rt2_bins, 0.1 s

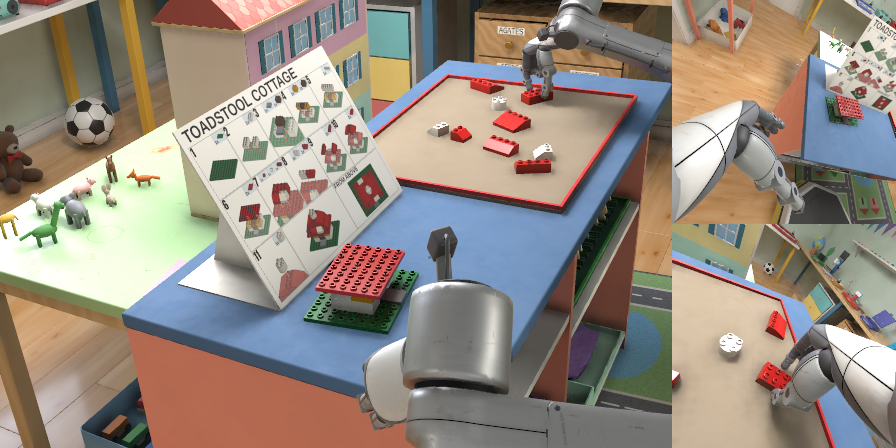R 192 -822 36, 0 0 -100, 35 -94 0, 20, tips 14 26 134, 17 78 135, 6 47 80, -11 43 72. L 603 298 176, -53 -63 -57, -83 25 50, 104, tips 9 10 133, 25 -112 135, 6 -113 135, -11 -113 131. Base. Camera 719 974 716, -3 -88 -48, -100 7 -7

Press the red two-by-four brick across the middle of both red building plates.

0 128 128 128 128 128 128 218 128 129 128 128 128 128 128 128 128 128 128 128 128 128 128 128 128 128 0 128 128 128 128 128 128 128 128 128 128 128 128 128 128 128
